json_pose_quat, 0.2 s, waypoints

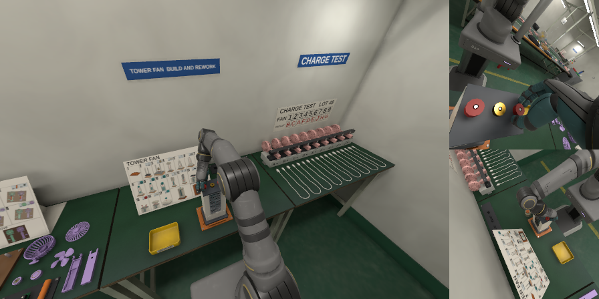R 453 58 253, 0 0 -100, -80 60 0, 26, tips 13 20 104, 20 59 105, 5 59 105. Base. Camera 21 128 776, 75 -29 -60, -36 -93 0
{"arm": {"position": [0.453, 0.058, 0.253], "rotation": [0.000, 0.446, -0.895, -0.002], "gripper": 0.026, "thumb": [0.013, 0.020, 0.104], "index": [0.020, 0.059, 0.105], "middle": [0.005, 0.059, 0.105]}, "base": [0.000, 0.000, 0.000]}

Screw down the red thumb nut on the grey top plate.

{"arm": {"position": [0.453, 0.059, 0.253], "rotation": [0.000, 0.445, -0.896, -0.002], "gripper": 0.017, "thumb": [0.013, 0.024, 0.104], "index": [0.020, 0.054, 0.105], "middle": [0.005, 0.054, 0.105]}}
